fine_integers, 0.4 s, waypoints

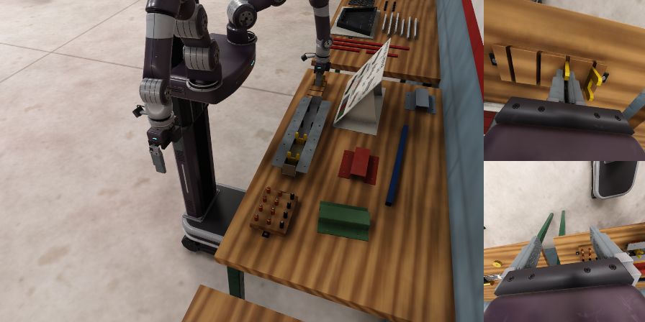R 113 -543 1168, 0 -1 -100, 0 100 -1, 94. L 373 450 917, 0 0 -100, 0 100 0, 9. Base. Camera 601 -1171 1855, -28 68 -68, 93 36 -2
11316,-54344,116837,1,31385,-114,9400,37296,44955,91728,-47,-31386,51,950,0,0,0

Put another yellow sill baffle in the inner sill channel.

11316,-54337,116842,1,31386,-109,9400,37394,44992,92345,-44,-31394,51,43,4,6,3
